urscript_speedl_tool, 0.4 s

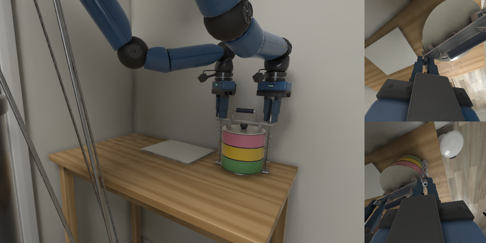R 302 121 726, -2 100 -1, 71 0 -71, 15. L 149 122 804, 0 100 -1, 26 0 -97, 17. Base. Camera 317, 0 19 98, 100 -2 0

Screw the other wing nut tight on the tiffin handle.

speedl(in_tool([0.000, 0.000, 0.000, 0.01, 0.01, 1.96]), a=5) # right
rq_move(216) # right
speedl(in_tool([0.001, 0.001, 0.001, 0.01, -0.01, 1.95]), a=5) # left
rq_move(211) # left
set_base([0.000, 0.000, 0.000])
